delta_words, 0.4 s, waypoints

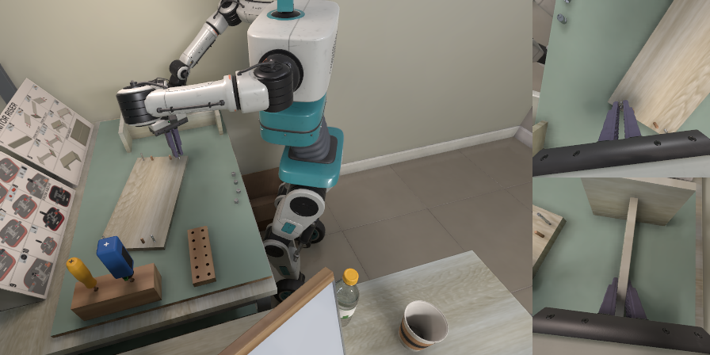R -442 735 1110, -33 94 -9, -27 0 96, 16. L -366 711 896, 0 100 0, -74 0 -68, 10. Base. Camera 1534, -3 69 72, 100 4 0

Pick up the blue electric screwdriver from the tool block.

R down 1 tipaway 0 close 16 L left 1 up 132 near 45 ccw 27 tipleft 2 open 72 B500500500
